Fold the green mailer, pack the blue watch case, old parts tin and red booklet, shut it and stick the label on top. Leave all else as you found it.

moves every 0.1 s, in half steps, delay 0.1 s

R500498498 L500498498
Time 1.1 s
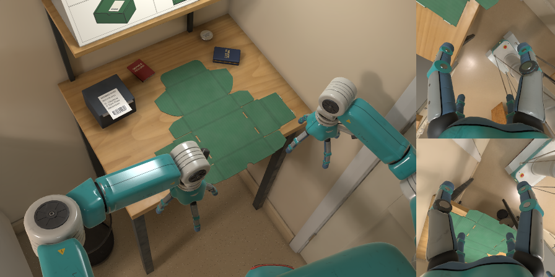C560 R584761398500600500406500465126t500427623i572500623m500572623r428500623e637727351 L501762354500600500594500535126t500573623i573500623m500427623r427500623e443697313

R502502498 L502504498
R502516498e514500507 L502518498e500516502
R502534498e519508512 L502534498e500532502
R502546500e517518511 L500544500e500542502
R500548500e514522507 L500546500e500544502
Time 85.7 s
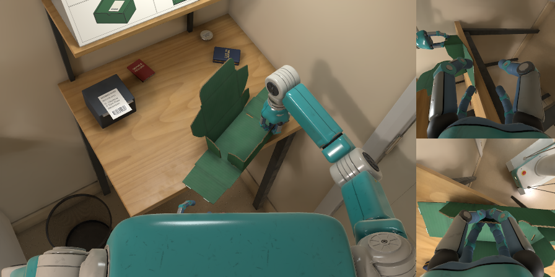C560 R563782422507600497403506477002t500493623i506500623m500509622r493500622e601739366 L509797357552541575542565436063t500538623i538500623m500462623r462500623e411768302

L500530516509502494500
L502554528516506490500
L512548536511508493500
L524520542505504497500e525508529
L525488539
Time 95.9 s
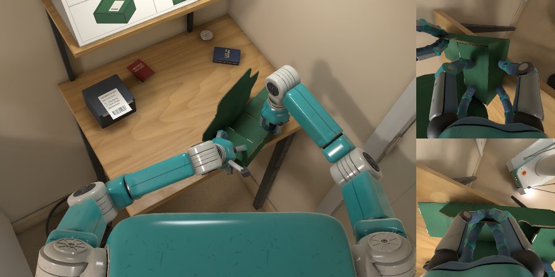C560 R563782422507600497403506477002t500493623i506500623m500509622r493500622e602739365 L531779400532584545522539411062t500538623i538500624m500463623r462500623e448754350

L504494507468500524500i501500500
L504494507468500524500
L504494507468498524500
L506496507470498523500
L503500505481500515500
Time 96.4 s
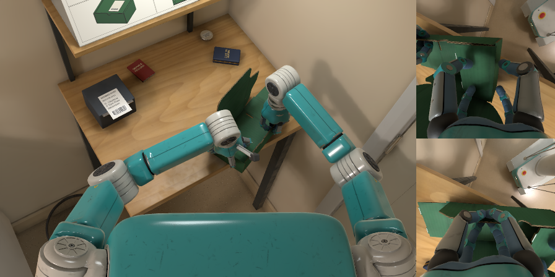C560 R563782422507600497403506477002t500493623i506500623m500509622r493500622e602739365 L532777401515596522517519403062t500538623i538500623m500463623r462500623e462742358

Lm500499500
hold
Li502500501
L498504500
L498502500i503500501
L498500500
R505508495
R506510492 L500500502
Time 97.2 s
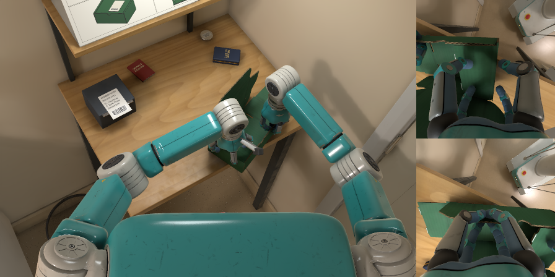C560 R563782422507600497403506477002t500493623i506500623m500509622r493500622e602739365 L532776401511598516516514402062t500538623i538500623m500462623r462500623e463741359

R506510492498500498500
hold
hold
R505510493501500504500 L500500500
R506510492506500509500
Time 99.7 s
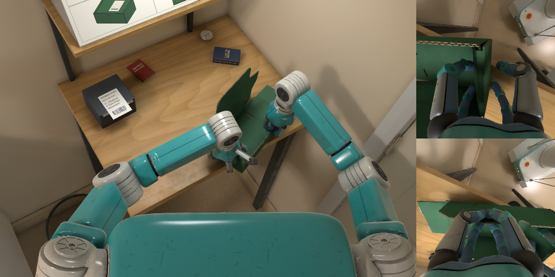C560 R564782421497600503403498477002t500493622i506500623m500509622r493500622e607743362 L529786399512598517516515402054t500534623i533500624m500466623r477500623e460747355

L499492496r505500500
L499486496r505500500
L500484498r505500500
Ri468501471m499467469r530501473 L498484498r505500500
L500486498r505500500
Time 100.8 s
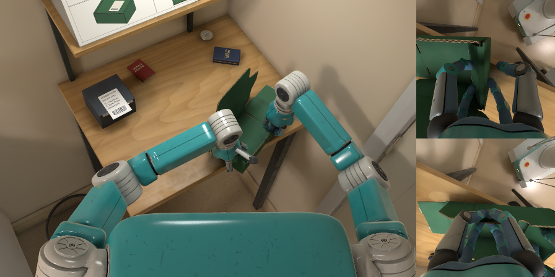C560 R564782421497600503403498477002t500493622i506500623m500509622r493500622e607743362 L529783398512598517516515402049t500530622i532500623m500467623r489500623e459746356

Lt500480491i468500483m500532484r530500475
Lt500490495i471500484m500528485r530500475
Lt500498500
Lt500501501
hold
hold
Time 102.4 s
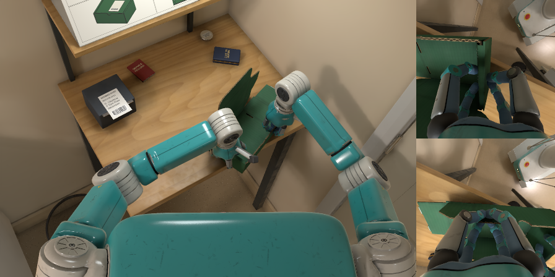C560 R564782421497600503403498477002t500493622i506500623m500509622r493500622e607743362 L529782399512598517517515402022t500510614i524500621m500475621r489500623e460746356

Ri468501471m499467469r530501473 L500490498r533500471
R500510498i468501471m499467469r530501473
Ri468501471m499467469r530501473
Ri468501471m499467469r530501473
Ri468501471m499467469r530501473 L500494498502502498500m500529483r533500472
Ri468501471m499467469r530501473 L499498496507502494500t500499500i472500483r532500473
Ri468501471m499467469r530501473 L499502496514502491500m500528484
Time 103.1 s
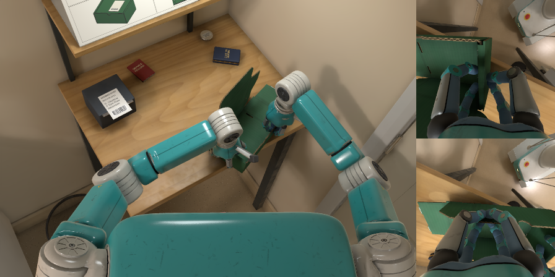C560 R564782421497600503403498477002t500493623i506500623m500509622r493500622e607743362 L529782399512598517517515403022t500510614i524500621m500475621r489500623e459747356

Ri468501471m499467469r530501473 L499500496518502488500t500501500i472500484
Ri468501471m499467469r530501473 L499498496519502485500i473500484r532500474
Ri468501471m499467469r530501473 L499498496520502487500m500527485e466518487
Ri468501471m499467468r530501472 L500498498520502487500i474500485r531500474
Ri468501471m499467468r530501472 L500498498519502485500
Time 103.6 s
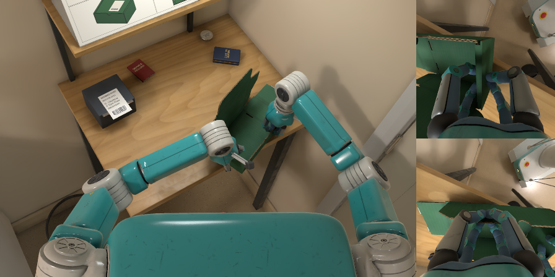C560 R564782421497600503403498477002t500493622i506500623m500509622r493500622e607743362 L529783398522592532519528406021t500511615i523500621m500476621r489500623e451752352

Ri468501471m499467468r530501472 L500496498516502488500r531500475
Ri468501471m499467468r530501472
Ri468501471m499467469r530501473 Lm500523486r528500477
R500498500500500500500i468501471m499467468r530501473 L500498500500500500500
Ri468501471m499467468r530501473 Lm500524486
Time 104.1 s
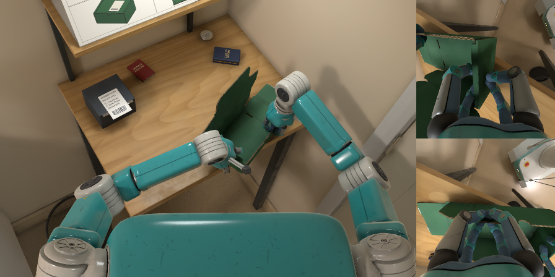C560 R564782421497600504403498477002t500493623i506500623m500509622r493500622e607743362 L529783398526589538521533408019t500511615i521500621m500478621r491500621e449753350

Ri468501471m499467468r530501473
Ri468501471m499467468r530501473
Ri468501471m499467468r530501473
Ri468501471m499467468r530501473
Ri468501471m499467468r530501473 L500496498503502497500
Ri468501471m499467468r530501473 L502494498509504494500
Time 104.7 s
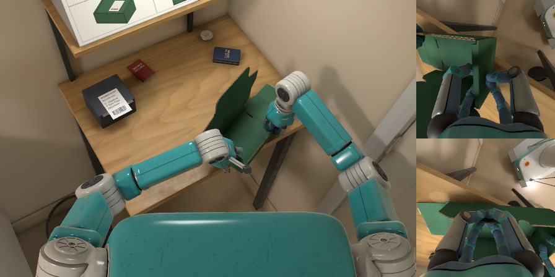C560 R564782421497600504403498477002t500493623i506500623m500509622r493500622e607743362 L529783398526589537521532408019t500511615i521500621m500478621r491500621e449753350

Ri468501471m499467468r530501473 L501494496512506491500
Ri468501471m499467468r530501473 L501494494516504488500
Ri468501471m499467468r530501473 L499494496518502488500
Ri468501471m499467468r530501473 L499494496
Ri468501471m499467468r530501473 Lm500525485r529500478
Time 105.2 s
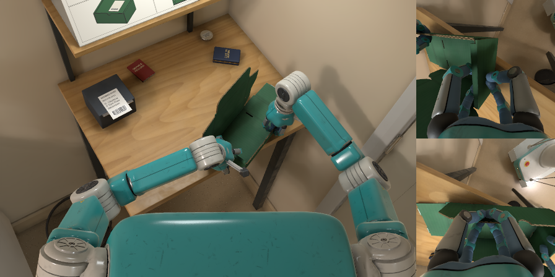C560 R564782421497600504403498477002t500493623i506500623m500509622r493500622e607743362 L528783398532584545522539411020t500511615i522500622m500477622r490500621e446756347

Ri468501471m499467468r530501473
Ri468501471m499467468r530501473 L502494498
Ri468501471m499467468r530501473 L502494498505504497500
Ri468501471m499467468r530501473
Ri468501471m499467468r530501473
Ri468501471m499467468r530501473 Li475500484
Ri468501471m499467468r530501473
Ri468501471m499467468r530501473
Ri468501471m499467468r530501473
Ri468501471m499467468r530501473
Ri468501471m499467468r530501473
Rt499523483i468501471m499467468r530501473
Rt499523483i468501471m499467468r530501473
Rt499523483i468501471m499467468r530501473
Rt499523483i468501471m499467468r530501473
Rt499523483i468501471m499467468r530501473
Rt499523483i468501471m499467468r530501473
Rt499523483i468501471m499467468r530501473
Rt499523483i468501471m499467468r530501473
Rt499523483i468501471m499467468r530501473
Rt499523483i468501471m499467468r530501473
Rt499523483i468501471m499467468r530501473
Rt499523483i468501471m499467468r530501473
Rt499523483i468501471m499467468r530501473
Rt499523483i468501471m499467468r530501473
Rt499523483i468501471m499467468r530501473
Rt499523483i468501471m499466468r530501473
Rt499523483i468501471m499466468r530501473
Rt499523483i468501471m499466468r530501473
Rt499523483i468501471m499466468r530501473 L500494498503502497500t500501501i477500486m500522487r527500481
Rt499523483i468501471m499466468r530501473 L502496498497502503500t500503502i480500488m500520489r525500483
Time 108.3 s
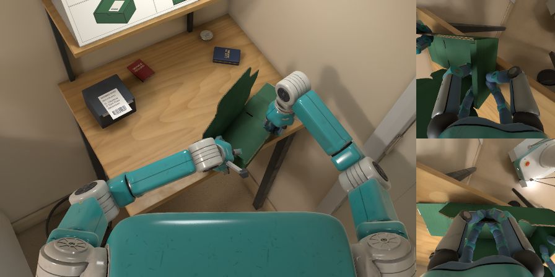C560 R564782421497600504403498477002t500493623i506500623m500508622r493500622e608743361 L529783398532584544522539411020t500511615i522500622m500477622r490500621e446756347

Rt499523483i468501471m499466467r530501473 L502496500491502506500t500504503i482500490m500518490r523500485
Rt499523483i468501471m499466467r530501473 L502498500490504509500t500504502i483500490m500517491r522500486
Rt499523483i468501471m499466467r530501473 L500500500488504509500i484500491m500515491
Rt499523483i468501471m499466467r530501473 L500500500488502509500t500502501i485500492m500514493r521500487
Rt499523483i468501471m499466467r530501473 L502500500488502509500r520500487
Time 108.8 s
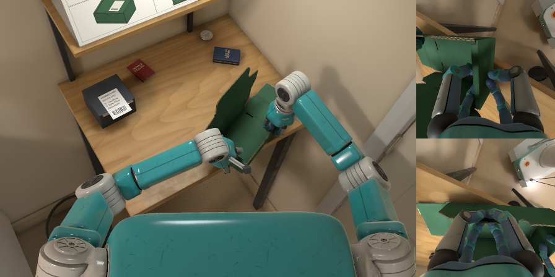C560 R564782421497600504403498477002t500493622i506500623m500508622r493500622e607743362 L529783398524592532518529406024t500516618i521500621m500478621r491500621e451752351

Rt499523483i468501471m499466467r530502473 L502500500488502511500i487500493m500513494
Rt499523483i468501471m499466467r530502473 L502500500486502511500t500501500m500512494r519500488
Rt499523483i468501471m499466467r530502473 L502502500486502511500
Rt499523483i468502471m499466467r530502473 L502502500486502509500i488500494m500511495
Rt499523483i468502471m499466467r530502473 L502504500486500509500i488500495
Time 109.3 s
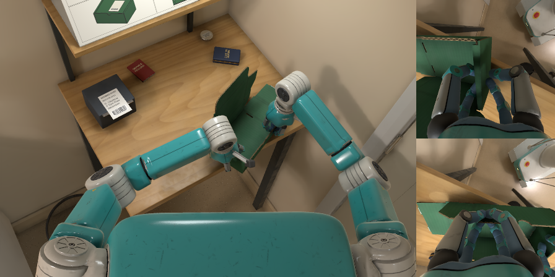C560 R564782421497600504403498477002t500493622i506500623m500508622r493500622e607743362 L529783398515597521516518403024t500517618i520500620m500479620r492500621e457748355

Rt499523483i468502471m499466467r530502473 L502504500488500511500
Rt499523483i468502471m499466467r530502473 Li489500495
Rt499523483i468502471m499466467r530502473
Ri468502471m499466467r530502473
Ri468502471m499466467r530502473
Ri468502471m499466467r530502473
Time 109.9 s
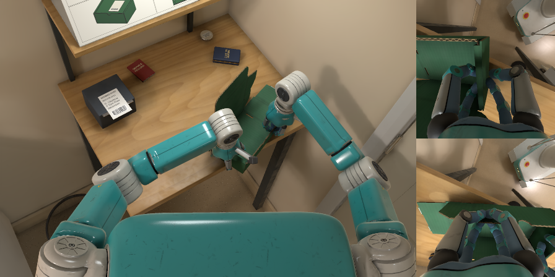C560 R564782421497600503403498477002t500493623i506500623m500508622r493500622e607743362 L529783398511598516515514402024t500517618i520500619m500480619r492500621e460746356

Ri468502471m499466467r530502473
Ri468502471m499466467r530502473
Ri468502471m499466467r530502473
Rt499523484i468502471m499466467r530502473
Rt499523484i468502471m498466467r530502473
Rt499523484i468502471m498466467r530502473
Rt499523483i468502471m498466467r530502473
Rt499523483i468502471m498466467r530502473
Rt499523483i468502471m498466467r530502473
Rt499523483i468502471m498466467r530502473
Rt499523483i468502471m498466467r530502473
Rt499523483i468502471m498466467r530502473
Rt499523483i468502471m498466467r530502473
Rt499523483i468502471m498466467r530502473
Rt499523483i468502471m498466467r530502473
Rt499523483i468502471m498466467r530502473
Rt499523483i468502471m498466467r530502473
Rt499523483i468502471m498466467r530502473 L500498498
Rt499523483i468502471m498466467r530502473
Rt499523483i468502471m498466467r530502473 L500498500
Rt499523483i468502471m498466467r530502473
Rt499523483i468502471m498466467r530502473
R500500498t499523483i468502471m498466467r530502473 L500500498t500503501i493500497m500506497r511500492
R500502498t499523483i468502471m498466467r530502473 L502502498t500511504i504500502m500495502r493500500
R500506498t499523483i468502471m498466467r530502473 Lt500518505i515500503m500485503r475500502
R500508498t499523483i468502471m498466467r530502473 L499498496t500517504i518500504m500483504r470500503
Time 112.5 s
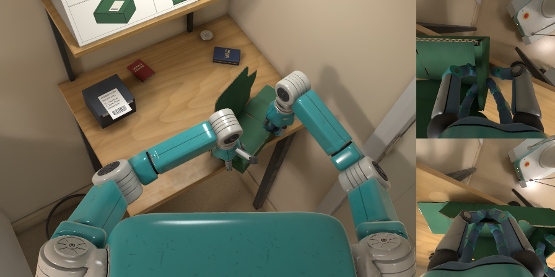C560 R564782421497600504403498477002t500493623i506500623m500508622r493500622e607743362 L529784398511598516515514402038t500527621i524500621m500475621r486500621e460746356

Rt499523483i468502471m498466467r530502473 L497480497i515500502m500486502r475500502
Rt499523483i468502471m498466467r530502473 L495456495i508500501m500493501r487500500
Rt499523483i468502471m498466467r530502473 L494440493498500500500t500502500i503500500r495500500
Rt499523483i468502471m498466467r530502473 L492436492r499500500
Rt499523483i468502471m498466467r530502473 L484444483505500497500
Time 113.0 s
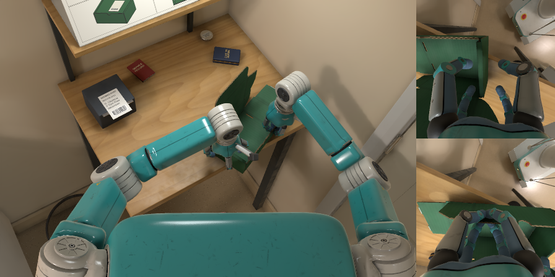C560 R564782421497600504403498477002t500493623i506500623m500508622r493500622e607743362 L528773396511598515515513402062t500538623i538500623m500462623r462500623e459743358

Rt499523483i468502471m498466467r530502473 L473456473512498491500e455506500
Rt499523483i468502471m498466467r530502473 L462478461519498485500e426518490
Rt499523483i468502471m498466467r530502473 L454502453525498482500e409534471
Rt499523483i468502471m498466467r530502473 L450516450528498479500
Rt499523483i468502471m498466467r530502473 L450518450528498479500
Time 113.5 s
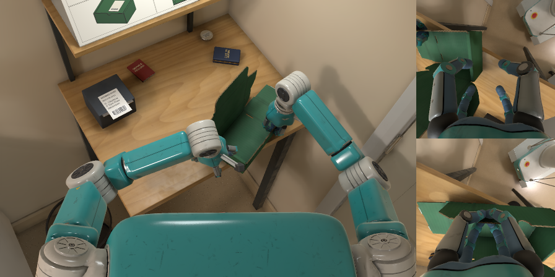C560 R564782421497600504403498477002t500493623i506500623m500508622r493500622e607743362 L518769387524591534519530406062t500538623i538500623m500462623r462500623e440750353

Rt499523483i468502471m498466467r530502473 L464512461519498485500
Rt499523483i468502471m498466467r530502473 L486504483509500494500
Rt499523484i468502471m498466467r530502473
Rt499523484i468502471m498466467r530502473
Rt499523483i468502471m498466467r530502473
Rt499523483i468502471m498466467r530502473 L487500513
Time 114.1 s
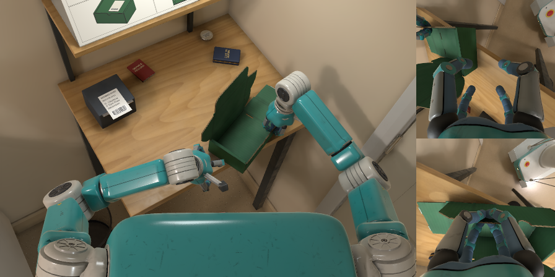C560 R564782421497600504403498477002t500493623i506500623m500508622r493500622e607743362 L513771382530586542522537410062t500538623i538500623m500462623r462500623e432755346

Rt499523483i468502471m498466467r530502473 L468502532500502500500
Rt499523483i468502471m498466466r530502473 L467504542
Rt499523483i468502471m498466466r530502473 L480504548500502500500
Rt499523483i468502471m498466466r530502473 L509500539
Rt499523483i468502471m498466466r530502473 L532498525
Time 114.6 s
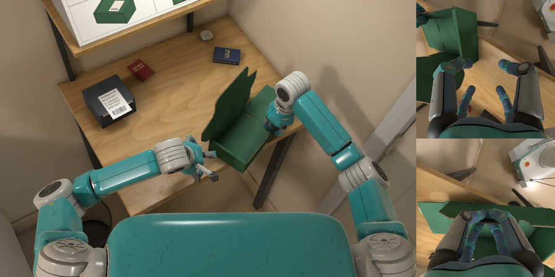C560 R564782421497600504403498477002t500493623i506500623m500508622r493500622e607743362 L508772392530586541521536409062t500538623i538500623m500462623r462500623e428752347

Rt499523483i468502471m498466466r530502473 L548498501
Rt499523483i468502471m498466466r530502473 L551498480
Rt499523483i468502471m498466466r530502473 L556496475
Rt499523483i468502471m498466466r530502473 L560492484e551496515
Rt499523483i468502471m498466466r530502473 L557490506
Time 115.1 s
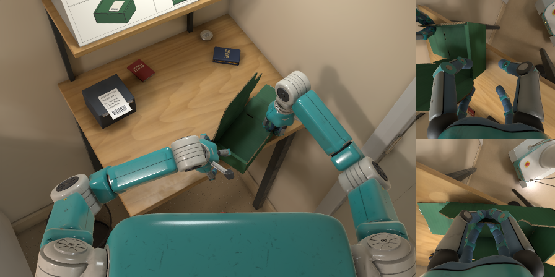C560 R564782421497600504403498477002t500493623i506500623m500508622r493500622e607743362 L520772389530586542521537409063t500538623i538500623m500462623r462500623e440752351

Rt499523483i468502471m498466466r530502473 L546486531
Rt499523483i468502471m498466466r530502473 L533484544
Rt499523483i468502471m498466466r530502473 L519484547
Rt499523484i468502472m498466467r530502473 L505488523
Rt499523484i468502472m498466467r530502473 L491492490m500497500
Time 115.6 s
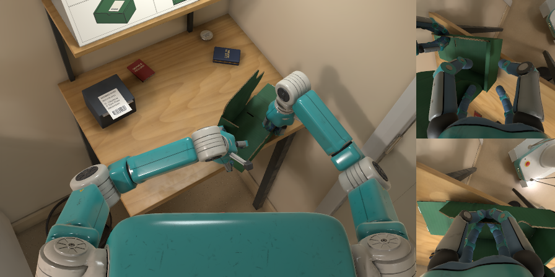C560 R564782421497600504403498477002t500493623i506500623m500509622r493500622e607743362 L529769398530586542521537409060t500538623i538500623m500465623r462500623e447748355

Rt499523483i468502471m498466466r530502473 L476496456m500496500
Rt499523483i468502471m498466466r530502473 L463496437
Rt499523484i468502472m498466467r530502474 L451492439502500498500m500497500
Rt499523484i468502472m498466467r530502474 L443490456505500495500m500499500e437514473
Rt499523484i468502472m498466467r530502474 L450490481514500491500m500501500
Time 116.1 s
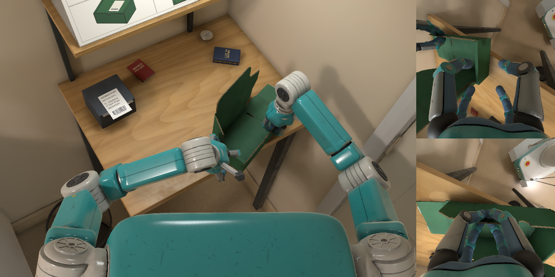C560 R564782421497600504403498477002t500493623i506500623m500509622r493500622e607743362 L520767385532585543521537410063t500538623i538500623m500461623r462500623e436753349

Rt499523484i468502472m498466467r530502474 L468490503523500484500
Rt499523484i468502472m498466467r530502474 L481492515528500479500
Rt499523483i468502471m498466466r530502473 L484492518530500479500
Rt499523483i468502471m498466466r530502473 L483492516530500479500
Rt499523484i468502472m498466467r530502474 L483492516530500479500
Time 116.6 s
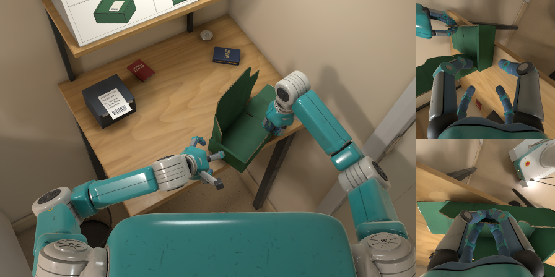C560 R564782421497600504403498477002t500493623i506500623m500509622r493500622e607743362 L513765388544567560529553420063t500538623i538500623m500462623r462500623e422757338

Rt499523484i468502472m498466467r530502474 L484492518530500479500
Rt499523484i468502472m498466467r530502474 L482492519530500479500
Rt499523484i468502472m498466467r530502474 L482492519530500479500
Rt499523484i468502472m498466467r530502474 L484492518530500479500
Rt499523484i468502472m498466467r530502474 L491496512523500484500
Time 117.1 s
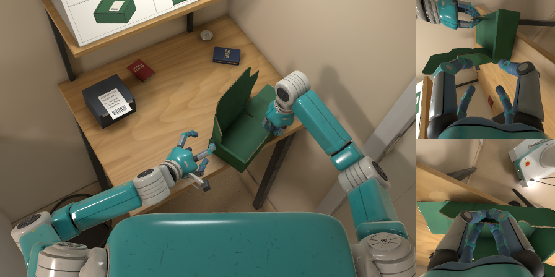C560 R564782421497600504403498477002t500493623i506500623m500509622r493500622e607743362 L508763393555538574541565436062t500538623i538500623m500462623r462500623e414762324

Rt499523484i468502472m498466467r530502474 L495498505
Rt499523484i468502472m498466467r530502474 Le496498501
Rt499523484i468502472m498466467r530502474
Rt499523484i468502472m498466467r530502474
Rt499523484i468502472m498466467r530502474 L502498500
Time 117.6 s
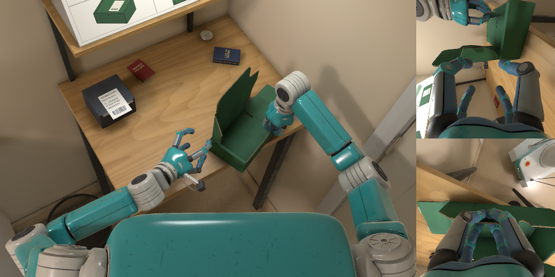C560 R564782421497600504403498477002t500493623i506500623m500509622r493500622e607743362 L507762394557530577544568441062t500538623i538500623m500462623r462500623e413763322

Rt499523484i468502472m498466467r530502474 L510498510
Rt499523484i468502472m498466467r530502474 L522498526
Rt499523484i468502472m498466467r530502474 L530496534
Rt499523484i468502472m498466467r530502474 L533496536
Rt499523484i468502472m498466467r530502474 L532498534
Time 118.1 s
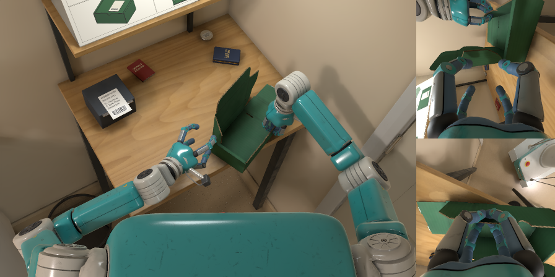C560 R564782421497600504403498477002t500493623i506500623m500509622r493500622e607743362 L512762400557529577544568441062t500538623i538500623m500462623r462500623e419763328

Rt499523484i468502472m498466467r530502474 L534498531
Rt499523483i468502472m498466467r530502474 L527498520
Rt499523483i468502472m498466467r530502474 L512498509
Rt499523483i468502472m498466467r530502474
Rt499523483i468502472m498466466r530502474 Li501500501
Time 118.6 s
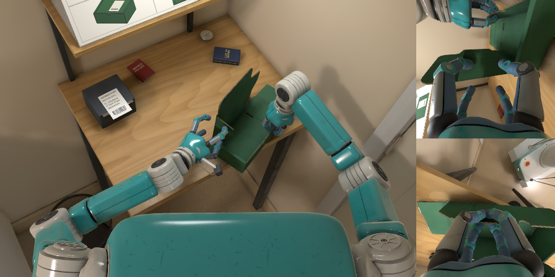C560 R564782421497600504403498477002t500493623i506500623m500509622r493500622e607743362 L518762405557529577544568441062t500538623i537500623m500462623r462500623e424763332

Rt499523484i468502472m498466467r530502474 L500498500
Rt499523484i468502472m498466467r530502474
Rt499523483i468502472m498466466r530502474 L503498503t500494500i495500500m500506500r506500500
Rt499523483i468502472m498466466r530502474 L507498511t500488500i488500500m500512500r512500500
Rt499523483i468502472m498466466r530502474 L510498516t500488500i488500500m500512500r512500500
Rt499523483i468502472m498466466r530503474 L512498518t500488500i488500500m500512500r512500500
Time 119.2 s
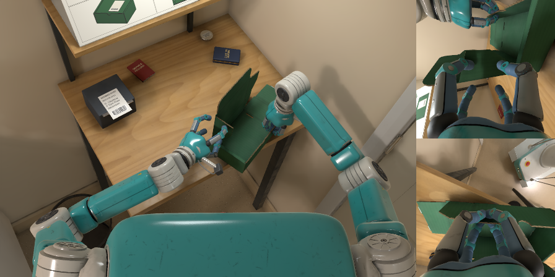C560 R564782421497600504403498477002t500493623i506500623m500509622r493500622e607743362 L519762407557529577544568441048t500530623i531500623m500469623r469500623e426763333

Rt499523483i469502472m498466466r530503474 L514498517t500498499i497500499m500503499r503500499
Rt499523483i469503472m498466466r530503474 L513500513t500496498i493500497m500507497r507500497
Rt499523483i469503472m498466466r530502473 L512500509t500494496i489500495m500511495r510500495e507494513
Rt499523483i469503472m498466466r530503473 L512498508t500492497i487500495m500513495r513500495e507494513
Rt499523483i469503472m498466466r530503473 L510498506r511500496
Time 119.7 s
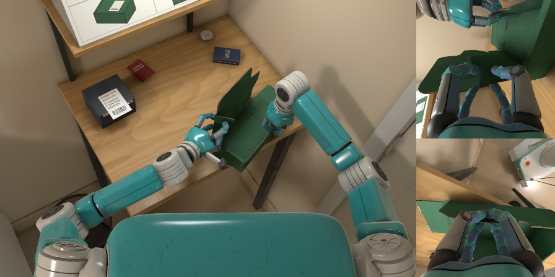C560 R564782421497600504403498477002t500493623i506500623m500509622r493500622e607743362 L521762410557530577544568441027t500520620i521500621m500479621r478500621e428762336

Rt499523483i469503472m498466466r530503474 L507498505t500496499i491500497m500508498r510500497
Rt499523483i469503472m498466466r530503474 Lt500497500i492500498r508500498
Rt499523483i469503472m498466466r530503474 L502498502t500497500i492500498m500505499r508500498
Rt499523483i469503472m498466466r530503474 L500498502
Rt499523483i469503472m498466466r530503474
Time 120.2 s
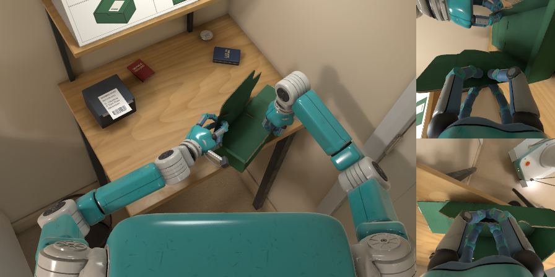C560 R564782421497600504403498477002t500493623i506500623m500509622r493500622e607743362 L522762411557529577544568441013t500513619i515500620m500487619r485500620e428761337

Rt499523483i469503472m498466466r530503474 L500500502
Rt499523483i469503472m498466466r530503474 Li496500498m500502500r504500498
Rt499523483i469503472m498466466r530503474 Lt500508504i508500504m500490505r492500504
Rt499523483i469503472m498466466r530503474 Lt500507504i507500504m500491506
Rt499523483i469503472m498466466r530503474 Li507500504m500490505r492500505
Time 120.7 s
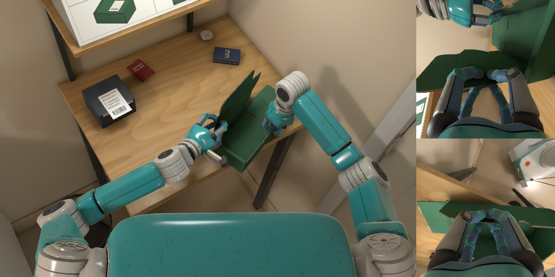C560 R564782421497600504403498477002t500493623i506500623m500509622r493500622e607743362 L522762411557530577544568441023t500518622i519500622m500482622r482500622e428761337

Rt499523483i469503472m498466466r530503474 Li504500503m500497502r495500503
Rt499523483i469503472m498466466r530503474 Li502500501m500501499
Rt499523483i469503472m498466466r530503474 Lm500502499r501500499
Rt499523483i469503472m498466466r530503474 Lm500502499r503500499
Rt499523483i469503472m498466466r530503474 Li499500500m500502499r503500499
Rt499523483i469503472m498466466r530503474 Li499500499r502500499
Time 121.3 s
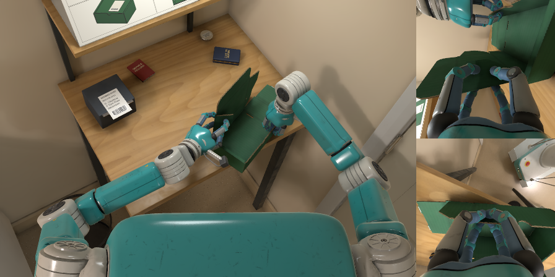C560 R564782421497600504403498477002t500493623i506500623m500509622r493500622e607743362 L522762411557530577544568441027t500520623i522500624m500479624r479500624e428761337

Rt499523483i469503472m498466466r530503474 Li498500499m500503499r502500499
Rt499523483i469503472m498466466r530503474 Lr502500499
Rt499523483i469503472m498466466r530503474 Li497500499r502500499
Rt499523483i469503472m498466466r530503474
Rt499523483i469503472m498466466r530503474 Li496500499r503500499
Rt499523483i469503472m498466466r530503474 Lm500503499
Rt499523483i469503472m498466466r530503474 Li495500498
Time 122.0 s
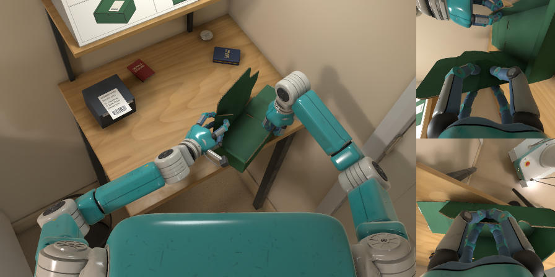C560 R564782421497600504403498477002t500493623i506500623m500509622r493500622e607743362 L522762411557530577544568441026t500520623i521500624m500480623r480500623e428761337

Rt499523483i469503472m498466466r530503474
Rt499523483i469503472m498466466r530503474 Li495500498
Rt499523483i469503472m498466466r530503474 Lr503500499
Rt499523483i469503472m498466466r530503474
Rt499523483i469503472m498466466r529503474
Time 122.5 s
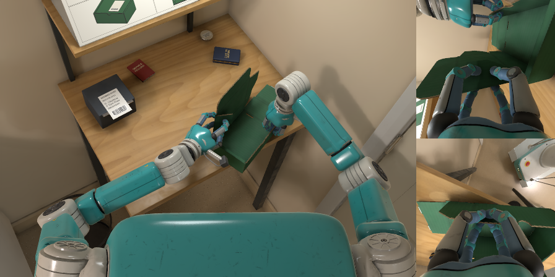C560 R564782421497600504403498477002t500493623i506500623m500509622r493500622e607743362 L522762411557530577544568441026t500520623i520500623m500480623r480500623e428761337

Rt499523483i469503472m498466466r529503474
Rt499523483i469503472m498466466r529503474
Rt499523483i469503472m498466466r529503474
Rt499523483i469503472m498466466r529503474
Rt499523483i469503473m498466466r529503474
Rt499523483i469503473m498466466r529503474
Rt499523483i469503473m498466466r529503474
Rt499522483i469503473m498466466r529503474
Rt499522483i469503473m498466466r529503474
Rt499522483i469503473m498466466r529503474 Lr503500499
Rt499522484i469503473m498466466r529503474
Rt499522484i469503473m498466466r529503474 Lm500503499
Rt499522484i469503473m498466466r529503474 Lm500503498r503500498
Rt499522484i469503473m498466466r529503474
Rt499522484i469503473m498466466r529503474
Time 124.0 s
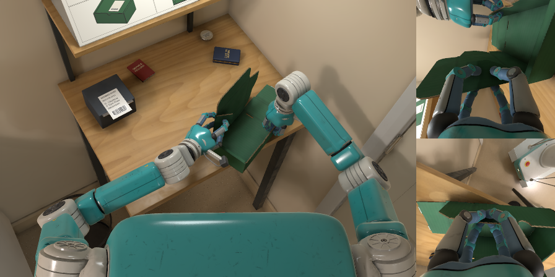C560 R564782421497600504403498477002t500493622i506500623m500509622r493500622e607743362 L522762411557530577544568441025t500520623i519500623m500481622r481500623e428761337

Rt499522484i469503473m498466466r529503474 Lt500503500i500500499m500499499r499500499
Rt499522484i469503473m498466466r529503474 L499498496t500512500i510500499m500489500r489500500
Rt499522484i469503473m498466466r529503474 L499498494t500518500i520500499m500479500r479500500
Rt499522484i469503473m498466466r529503474 L497496495t500514500i522500499m500479500r480500500
Rt499522484i469503473m498466466r529503474 L497498495i519500499m500488500r489500500
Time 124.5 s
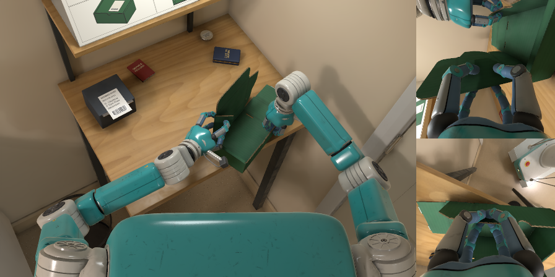C560 R564782421497600504403498477002t500493622i506500623m500509622r493500622e607743362 L522762410557530577544568441051t500533624i531500622m500469622r469500623e428761336

Rt499522484i469503473m498466466r529503474 L496498491i512500499m500497501r497500501
Rt499522484i469503473m498466466r529503474 L492498483i507500500
Rt499522484i469503473m498466466r529503474 L484498473
Rt499522484i469503473m498466466r529503474 L475498461i500500501
Rt499522484i469503473m498466466r529503474 L461498447i494500501
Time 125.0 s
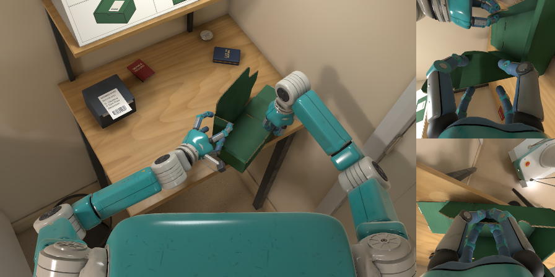C560 R564782421497600504403498477002t500493622i506500623m500509622r493500622e607743362 L519762406557530577544568441062t500538623i546500622m500462623r462500623e424763331

Rt499522484i469503473m498466466r529503474 L454498443i492500502
Rt499522484i469503473m498466466r529503474 L468498460i493500501e464500469
Rt499522484i469503473m498466466r529503474 Le486498491
Rt499522484i469503473m498466466r529503474
Rt499522484i469503473m498466466r529503474
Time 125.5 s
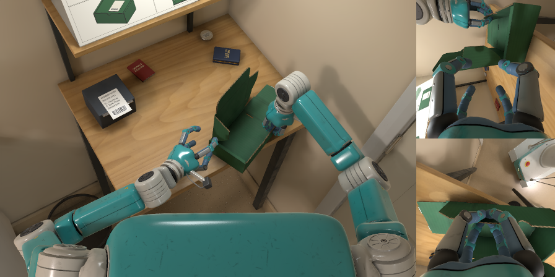C560 R564782421497600504403498477002t500493622i506500623m500509622r493500622e607743362 L511762396557530577544568441062t500538623i539500623m500462623r462500623e417764324

Rt499522484i469503473m498466466r529503474 L502498498500502502500t500496500i497500500m500504500r504500500
Rt499522484i469503473m498466466r529503474 L514492480498510511500t500488500i488500500m500512500r512500500
Rt499522484i469503473m498466466r529503474 L528484461496518519500i488500500m500512500r512500500
Rt499522484i469503473m498466466r529503474 L534482449494522526500t500494500i493500500m500506500r506500500
Rt499522484i469503473m498466466r529503474 L533482447494524528500t500497500i495500500m500504500r504500500
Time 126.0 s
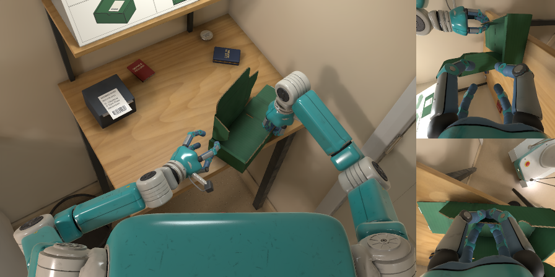C560 R564782421497600504403498477002t500493622i506500623m500509622r493500622e607743362 L515761390560537571532571437042t500527624i529500623m500472623r472500624e417760331

Rt499522484i469503473m498466466r529503474 L527484455494524528500t500495498i495500498m500506498r506500498
Rt499522484i469503473m498466466r529503474 L518486461494524528500t500499500i497500500m500502500r502500500e501454559
R500500498t499522485i469503473m498466466r529503475 L502490473494524526500i499500500e490446556
R500492498t499522485i469503473m498466466r529503475 L488494482494524526500
R493486495500508500500t499522484i469503473m498466466r529503474 L473498492494524528500
